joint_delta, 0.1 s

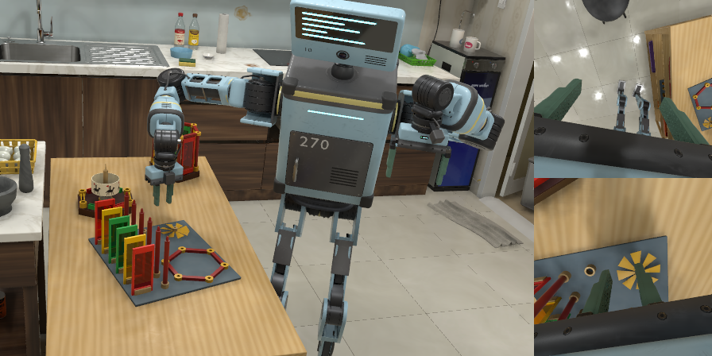R joints 121 114 -125 128 -109 75 -26, 224 -504 105, -1 0 -100, -70 72 0, 33. L joints 125 29 -75 71 -83 115 -134, 549 212 459, 0 0 -100, 0 -100 0, 110. Torso joints 465. Base. Camera 1977 6 1025, -91 -9 -41, -15 98 11

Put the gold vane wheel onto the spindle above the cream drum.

R436408464509459410615500 L501500501500500500500500 B500500500
